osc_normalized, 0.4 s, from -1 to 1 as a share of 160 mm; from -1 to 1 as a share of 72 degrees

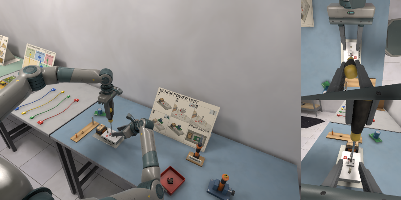R 695 -2 80, 7 79 -61, 100 -9 0, 48. L 697 38 202, 2 -1 -100, -100 -7 -2, 29. Base. Camera -15 -508 938, 76 31 -58, 41 -91 5

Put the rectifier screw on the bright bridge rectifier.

[0.000, 0.000, 0.000, 0.000, 0.000, 0.000, 0.26, 0.007, 0.011, -0.007, 0.003, -0.001, -0.661, 0.71, 0.000, 0.000, 0.000]
